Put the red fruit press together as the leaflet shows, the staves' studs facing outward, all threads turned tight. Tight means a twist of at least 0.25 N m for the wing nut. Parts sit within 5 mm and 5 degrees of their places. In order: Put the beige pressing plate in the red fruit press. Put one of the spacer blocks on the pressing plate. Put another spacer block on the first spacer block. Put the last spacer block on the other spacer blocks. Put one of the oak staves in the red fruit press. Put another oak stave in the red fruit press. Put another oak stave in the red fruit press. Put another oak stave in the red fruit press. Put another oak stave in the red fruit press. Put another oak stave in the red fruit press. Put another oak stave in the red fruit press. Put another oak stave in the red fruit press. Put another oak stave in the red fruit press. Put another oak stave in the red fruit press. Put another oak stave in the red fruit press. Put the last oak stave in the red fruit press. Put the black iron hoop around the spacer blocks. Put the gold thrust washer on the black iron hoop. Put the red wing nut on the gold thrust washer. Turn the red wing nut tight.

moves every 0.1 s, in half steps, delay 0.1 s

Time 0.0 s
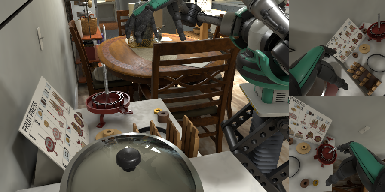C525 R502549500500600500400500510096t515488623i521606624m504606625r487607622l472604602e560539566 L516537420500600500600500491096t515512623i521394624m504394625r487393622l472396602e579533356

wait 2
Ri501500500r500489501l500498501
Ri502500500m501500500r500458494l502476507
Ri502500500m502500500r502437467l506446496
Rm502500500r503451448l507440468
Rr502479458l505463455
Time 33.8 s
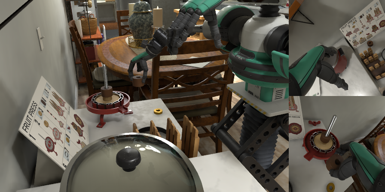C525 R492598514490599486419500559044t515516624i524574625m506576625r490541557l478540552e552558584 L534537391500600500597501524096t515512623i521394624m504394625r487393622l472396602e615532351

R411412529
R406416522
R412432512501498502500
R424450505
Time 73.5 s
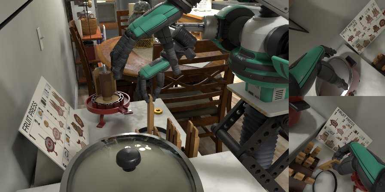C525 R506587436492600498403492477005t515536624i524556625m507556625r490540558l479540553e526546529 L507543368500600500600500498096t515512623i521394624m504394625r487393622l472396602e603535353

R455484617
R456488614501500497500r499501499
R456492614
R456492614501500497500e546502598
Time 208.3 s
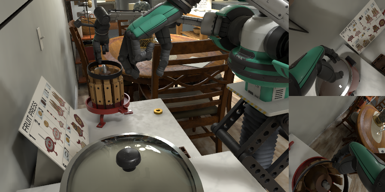C525 R450584531503598483466517592000t515538624i524550625m506553625r490543556l478542551e533540556 L507543368500600500600500497033t515478624i523429626m506429625r490460566l478461559e600539353

R496504509
R499506505497500499500
R500510504495500499500
R500514504494500497500
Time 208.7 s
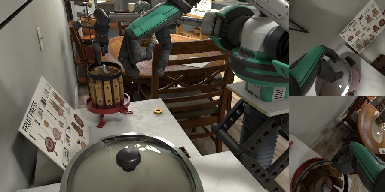C525 R449586533503598482466517592000t515538624i524550625m506553625r490543556l478542551e533541557 L507543368500600500600500497033t515478624i523429626m506429625r490460566l478461559e600539353

R499514503492500495500
R500514500494500497500
R500506500495500499500
R503500501
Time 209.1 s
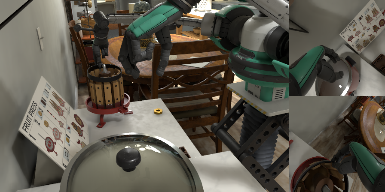C525 R449589533505598479466522592000t515539624i524550625m506553625r490543556l478542551e532542557 L507543368500600500600500497033t515477624i523429626m506429625r490460566l478461559e600539353

hold
hold
hold
hold
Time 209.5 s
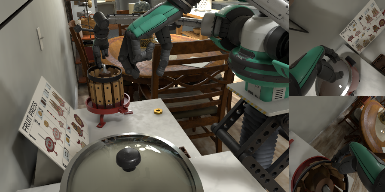C525 R449590533505597478466523591000t515538624i524550625m506553625r490543556l478542551e533543557 L507543368500600500600500497033t515477624i523429626m506429625r490460566l478461559e600539353

R500506500496500498500
R501514502494500497500
R501516502491500496500
R500512500t507534483i495485493m499484491
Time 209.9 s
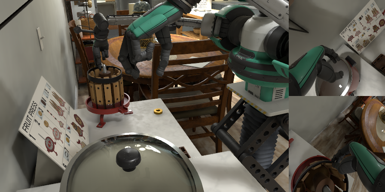C525 R449591533506597476467524591000t515538624i524550625m506552625r490543556l478542551e532543557 L507543368500600500600500497033t515477624i523429626m506429625r490460566l478461559e600539353

Rt502512496i498495498m500494497
R502498499t500499500i499501500m500501500
Rt500499500i499501500m501502500
R501494502499500498500t500499500i500502500m500502500
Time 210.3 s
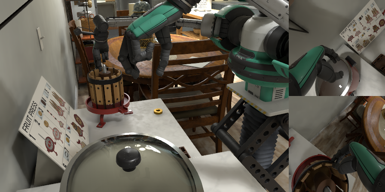C525 R449593533507596474467527590000t515537624i524551626m506553625r490543556l478542551e532544557 L507543368500600500600500497033t515477624i523429626m506429625r490460566l478461559e600539353

Rt500499500i500502500m500502500
R502494499t500495500i500507500m500506500r500499501l500499501
R502476499t500492500i500512500m500509500r500498504
R500456500t500494500l501498505e502478496
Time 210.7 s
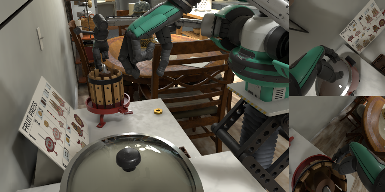C525 R449592533508596473467528590005t515535624i524554625m506557625r490543556l478542551e532544557 L507543368500600500600500497033t515477624i523429626m506429625r490460566l478461559e600539353

R500448500t500497500r500499507l501499503e499470491
R500450500l501499506e502478492
R502468499m500501500r500500504
Rr500500502l500499504
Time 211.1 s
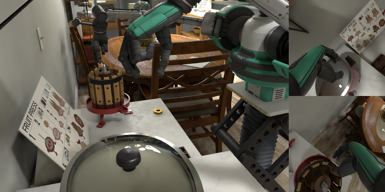C525 R449582533507596473467528590020t515529624i524564625m506564625r490540563l479540556e532539556 L507543368500600500600500497033t515477624i523429626m506429625r490460566l478461559e600539353

hold
Rr500500501
hold
hold
R510498501t500495500i500506500m500506500
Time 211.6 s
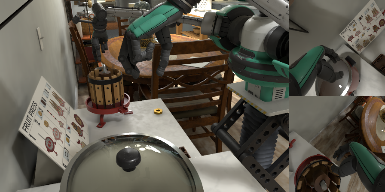C525 R449581533508596473467528590020t515529624i524564625m506564625r490540566l478539560e532539555 L507543368500600500600500497033t515477624i523429626m506429625r490460566l478461559e600539353

R523496503501498502500t500489500i500511500m500511500
R556500504504494502500t500484500i500516500m500516500
R589510506508490502500t500487500m500512500
R611522504510488501500
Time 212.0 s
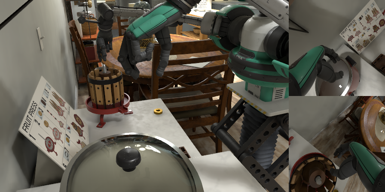C525 R457582534507597476464525590047t515516624i524578626m506578625r490540566l478539560e536539562 L506543368500600500600500497033t515477624i523429626m506429625r490460566l478461559e600539353

R618536500510488501500e558514579
R616554492510488501500e554516564
R606570484510490501500e544522548
R595584477510490501500e531526533
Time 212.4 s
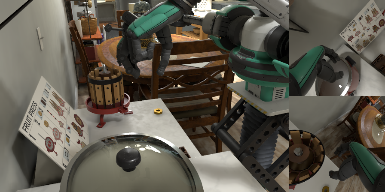C525 R482591533505599484456517588056t515511624i524581625m506582625r490540566l478539560e547543579 L507543368500600500600500497033t515478624i523429626m506429625r490460566l478461559e600539353

R589592473511490503500e517524518
R583598472511490503500
R578598471508492502500
R577600469508492502500
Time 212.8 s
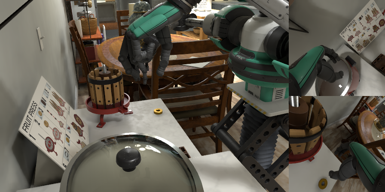C525 R500611528503600492449508586056t515511624i524582625m506582625r490540566l478539560e552548584 L507543368500600500600500497033t515477624i523429626m506429625r490460566l478461559e600540353

R572602469509492504500
R564596471508492505500e475532473
R554584473506494503500e473532470
R536558481e480522477
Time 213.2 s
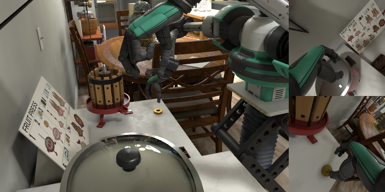C525 R515632522500600499444501583056t515511624i524582625m506582625r490540566l478539560e548556580 L507543368500600500600500497033t515478624i523429626m506429625r490460566l478461559e600539353

R518534492500498500500
R506514499
hold
hold
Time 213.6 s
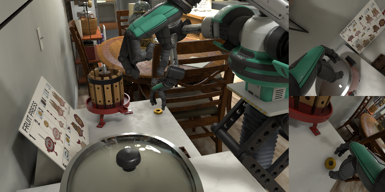C525 R518639520500600499443500582056t515511624i524582625m506582625r490540566l478539560e545559577 L507543368500600500600500497033t515478624i523429626m506429625r490460566l478461559e600539353

hold
R496512498
R494528497
R496532498
R500526500t500504500i499497500m500498500
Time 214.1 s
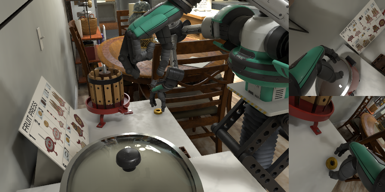C525 R518642520500600500443500582056t515511624i524582625m506582625r490540566l478539560e544560576 L507543368500600500600500497033t515477624i523429626m506429625r490460566l478461559e600539353

R501516502t500509500i499491500m500492500
Rt500512500i500488500m500488500
Rt500502500i500499500m500499500
Rt500505499i500498499m500499499r500500499l501500499
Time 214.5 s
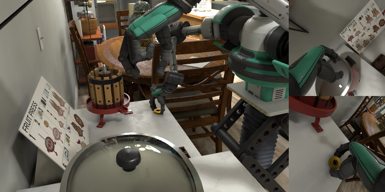C525 R517646520500600500443500582041t515519625i524574626m506575625r490540566l478539560e544562575 L507543368500600500600500497033t515478624i523429626m506429625r490460566l478461559e600539353

Rt501510498i499497499m500497499r500500497l501500497
R500498500t501513498i499493499m500494499
R500482500r500500497l501500497
R497458499t501511498i500492499m500494499r500500497l501500497
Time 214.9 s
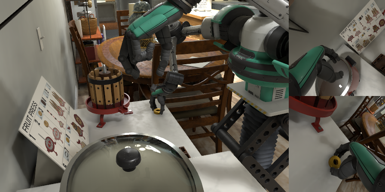C525 R518645520500600500443500582037t515522624i523574625m506574625r490540563l479539557e544562575 L507543368500600500600500497033t515477624i523429626m506429625r490460566l478461559e600539353

R487428501t500510498i500493499
R470404501t500508498i500494499m500495499r500500497l500500498e507456517
R455392503502498499500t500510498l500500498
R444388503502496499500t501512498i499494499m500495499r500501497
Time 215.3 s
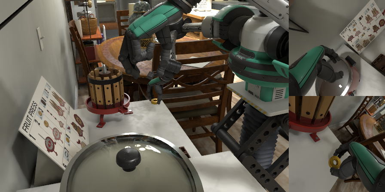C525 R513629520500600499443501582037t515521624i524572625m506574625r490540560l479539554e546556578 L507543368500600500600500497033t515478624i523429626m506429625r490460566l478461559e600539353

R438390504500496500500t501513498m500494499l500501498
R436390505500494500500
R436390505500492500500t501512498m500494498r499501499l500501499e499462498
R434392506501492502500r499501499l500501499e495460491 Le502498499
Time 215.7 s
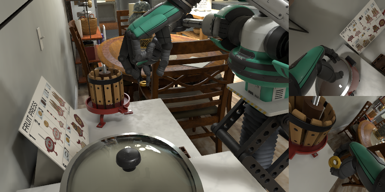C525 R500605521500600500440501580037t515522624i524573625m506574625r490541557l479540552e547548579 L507543368500600500600500497033t515478624i523429626m506429625r490460566l478461559e600539353

R426398504501492502500e489464485
R417402500501492502500
R407424499500490500500r500501499l500501500
R396440496500490500500
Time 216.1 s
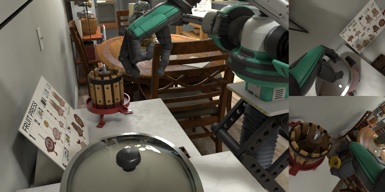C525 R483583522501600500435500576037t515521624i524572625m506573625r490542557l478541551e545540576 L507543368500600500600500497033t515478624i523429626m506429625r490460566l478461559e600539353

R399460494501490502500
R414476492499492503500
R449490495
R478502499e493496488
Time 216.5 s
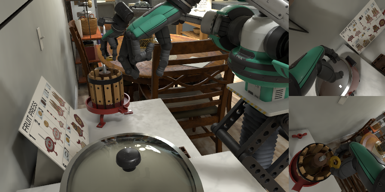C525 R463576520501600499430501571037t515521624i524572625m506574625r490543556l478542551e538537567 L506543368500600500600500497033t515477624i523429626m506429625r490460566l478461559e600539353

R496506500502500503500e498498497
Re503494501
hold
hold
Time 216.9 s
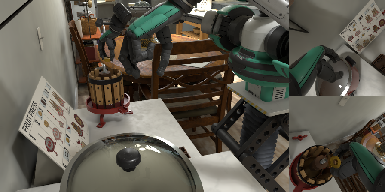C525 R462577520500600500430500571037t515521624i524572625m506574625r490543556l478542551e537536565 L507544368500600500600500497033t515478624i523429626m506429625r490460566l478461559e600539353

R491498493498500501500
R485504486
R482508481
R482510481498500501500
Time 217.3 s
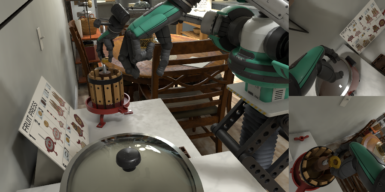C525 R460577518500600500430500571037t515521624i524572625m506574625r490543556l478542551e536537563 L507543368500600500600500497033t515478624i523429626m506429625r490460566l478461559e600540353

R487514487
R494520494
R499524498
R502524499
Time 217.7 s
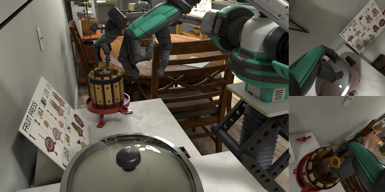C525 R457581516500600499430501571037t515521624i524572625m506573625r490543556l478542551e535538560 L507543368500600500600500497033t515477624i523429626m506429625r490460566l478461559e600540353

R503530501
R500534500
R500530500
R500522500
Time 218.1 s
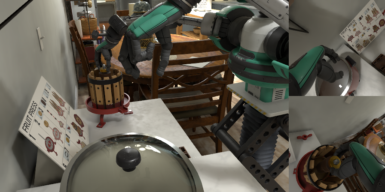C525 R457588515499600499430500571037t515521624i524572625m506573625r490543556l478542551e534541561 L507543368500600500600500497033t515478624i523429626m506429625r490460566l478461559e600540353

R503510501
R503506501
R500506500499500498500
hold
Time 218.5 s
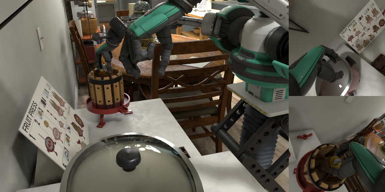C525 R458589515499600499430500571036t515521624i524572625m506573625r490543556l478542551e534542561 L507543368500600500600500497033t515478624i523429626m506429625r490460566l478461559e600540353

hold
Rt501509498i499496499m500496499
Rt500502500i500499500m500499500
R500504500t500499500i500501500m500501500
R501502502t500499500i500501500m500501500
Rt500498500i500502500m500502500
R500496500t500498500i500503500m500503501
R500480500t500494500i500506500m500507501r500499502l500499501
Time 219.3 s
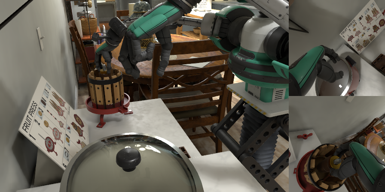C525 R458589515500600498430501571041t515519624i524575625m506575624r490543556l478542551e534542561 L507543368500600500600500497033t515477624i523429626m506429625r490460566l478461559e600540353

R500456500m500507501r500499504l501498503
R501422502m500503500l501498505e504466495
R501392502r500499506l500499503
R501374502m500499500l500500502
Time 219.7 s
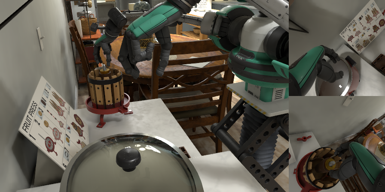C525 R457577516500600498430501571052t515514624i524580625m506581625r490541560l479539555e535538560 L506543368500600500600500497033t515478624i523429626m506429625r490460566l478461559e600539353

R503376501i499500500r500499505l500500502
R499372498r500500502e502448468
R499372498r500500502l500500502e505440462
R500376500
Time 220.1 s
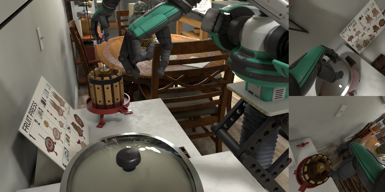C525 R458550516500600498430501571052t515513624i523580625m506580625r490540565l478539557e535528556 L507543368500600500600500497033t515477624i523429626m506429625r490460566l478461559e600539353

R502384499l501500502
R502416499
R500448500
R498478501
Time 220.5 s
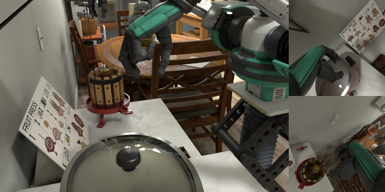C525 R458528516500600498430502571052t515513624i523580625m506580625r490540566l479539559e536517546 L507543368500600500600500497033t515478624i523429626m506429625r490460566l478461559e600539353

hold
hold
hold
hold
B499496504
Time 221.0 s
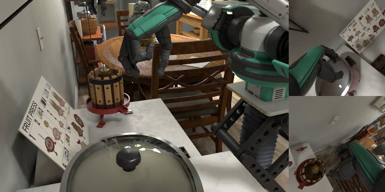C525 R458527516500600498430501571052t515513624i523580625m506580625r490540566l479539559e536516545 L507543368500600500600500497033t515477624i523429626m506429625r490460566l478461559e600539353

B496489511
B494482518
B492475525
B490468532
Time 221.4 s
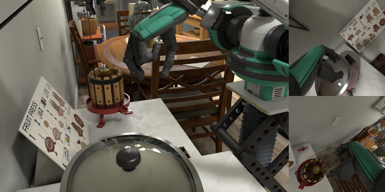C525 R457527514500600499428501569052t515513624i523580625m506580625r490540566l479539559e535516547 L510544368500600500600500500033t515477624i523429626m506429625r490460566l478461559e604539357

B488462538
B487457543
B485454547
B485451549
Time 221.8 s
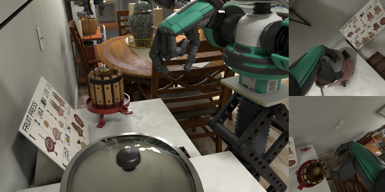C525 R454527513500600498421501561052t515513624i523580625m506580625r490540566l479539559e528516553 L524543374500600500599500511033t515478624i523429626m506429625r490460566l478461559e618539373

B485450550
B485450550
B485451549
B486453546
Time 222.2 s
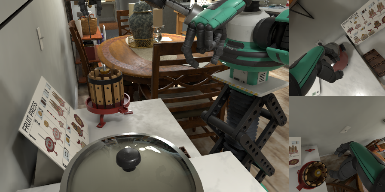C525 R451527511500600498412501548052t515513624i523580625m506580625r490540566l479539559e519516561 L541543384500600500597500526033t515478624i523429626m506429625r490460566l478461559e634539396

B487457543
B488463538
B489468532
B492475525
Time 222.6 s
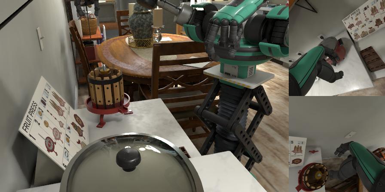C525 R448527509501600498407501535052t515513624i523580625m506580625r490540566l479539559e507516568 L555543395500600500592500539033t515478624i523429626m506429625r490460566l478461559e647539422

B494482519
B496489511
hold
hold
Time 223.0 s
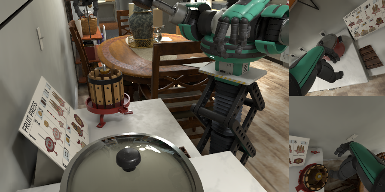C525 R448527508501600498405501531052t515513624i523580625m506580625r490540566l479539559e505516569 L559543399500600500590500544033t515478624i523429626m506429625r490460566l478461559e650539428

hold
hold
hold
hold
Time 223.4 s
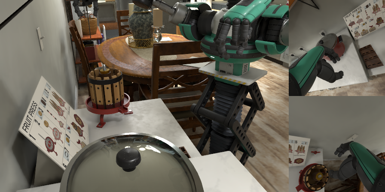C525 R448527507501600498405501531052t515513624i523580625m506580625r490540566l479539559e505516569 L560543398500600500590500544033t515478624i523429626m506429625r490460566l478461559e650539429

hold
hold
hold
R500502500 L500502500
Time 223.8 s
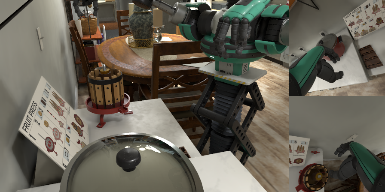C525 R448527508501600498405501531052t515513624i523580625m506580625r490540566l479539559e505516569 L560543399500600500590500544033t515478624i523429626m506429625r490460566l478461559e649539429

R500510500e491524493 L500510500e492522495
R497524499e486550488 L500524500e484546493
R496542498e483568487 L496542498e482562490
R498550497502500499500e483568491 L496550498502500499500e482570490
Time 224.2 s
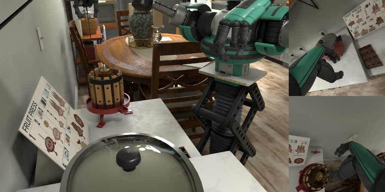C525 R448529507501600498405501531052t515513624i523580625m506580625r490540566l479539559e503521568 L560546399500600500590500544033t515478624i523429626m506429625r490460566l478461559e648544428

R499556498e484560500 L498556497e485574490
R500556500e486548508 L500556500e488570491
R501548502e489540509 L501548502e490560492
R501540502e491536505 L501542502e490554492
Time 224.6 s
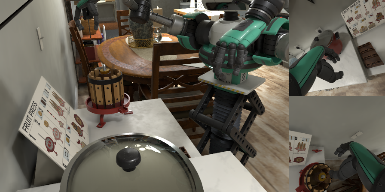C525 R447542507501600499405501531052t515513624i523580625m506580625r490540566l479539559e499535568 L559558398500600500590499544033t515477624i523429626m506429625r490460566l478461559e645559426

R501540502e491534505 L500540500e488556491
R500542500e491536505 L500542500e485558490
R499542498e491536505 L500544500e487558489
R500544500e491538505 L500544500e487558489
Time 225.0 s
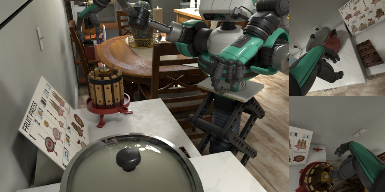C525 R447551507501600499405501531052t515513624i523580625m506580625r490540566l479539559e497543570 L559568398500600500590500544033t515478624i523429626m506429625r490460566l478461559e643572424

R501542502e490538506 L502544499e485560490
R501536502e491534505 L503536501e485554490
R502532503e494530506 L503532501e485550490
R502532503e493532504 L502532503e481552488
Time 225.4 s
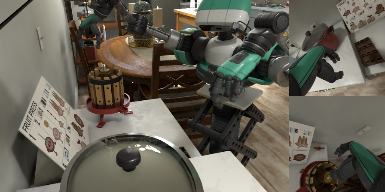C525 R447560507501600499405501531052t515513624i523580625m506580625r490540566l479539559e495551571 L559577398500600500590500544033t515477624i523429626m506429625r490460566l478461559e641585422

R502524503e496530500 L502526503e477552488
R504510502e498518501 Le476538491
R504498502 L504500502
R504494502498500501500
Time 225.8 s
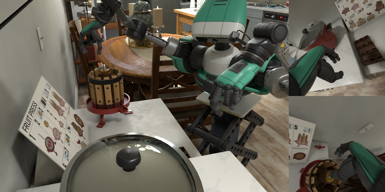C525 R447566507501600499405501531052t515513624i523580625m506580625r490540566l479539559e494557572 L559582398500600500590500544033t515478624i523429626m506429625r490460566l478461559e636595419

R504500502 L504500502
L500504500500500500500
hold
R495504499t500501500
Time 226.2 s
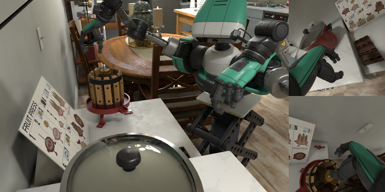C525 R448565508500600498405501531052t515513624i523580625m506580625r490540566l479539559e494557572 L560581399500600500590500544033t515478624i523429626m506429625r490460566l478461559e636595419

R491504501500498500500t500505500i500498500m500498500r500500499
R478514499497492502500t500501500i500499500m500499500r500500499e501498513
R454538497493484504500t500502500i500499500m500499500e493512527
R431562497489478504500t500507500i500496500m500496500r500500499l500500499e484534535
